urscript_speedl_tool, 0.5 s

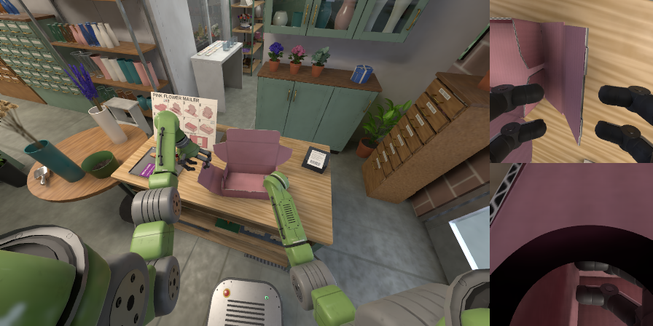R 161 714 481, 18 80 58, -98 10 16, 6, tips 19 -11 128, 18 10 123, -18 10 127, -18 -10 130. L -205 594 486, 30 95 -2, -95 30 7, 45, tips 18 30 130, 18 -31 130, -18 -30 131, -18 30 130. Base. Camera 728, 0 76 65, 100 0 0

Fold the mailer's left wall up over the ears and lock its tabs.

speedl(in_tool([0.000, 0.001, 0.000, 0.00, 0.00, 0.00]), a=5) # right
rq_move(255) # right
set_thumb([0.000, 0.000, 0.000]) # right
set_index([0.000, 0.000, 0.000]) # right
set_middle([0.000, 0.000, 0.000]) # right
set_ring([0.000, 0.000, 0.000]) # right
speedl(in_tool([0.000, 0.155, 0.053, 0.23, 0.00, -0.01]), a=5) # left
rq_move(164) # left
set_thumb([0.000, 0.000, 0.000]) # left
set_index([0.000, 0.000, 0.000]) # left
set_middle([0.000, 0.000, 0.000]) # left
set_ring([0.000, 0.000, 0.000]) # left
set_base([0.000, 0.000, 0.000])
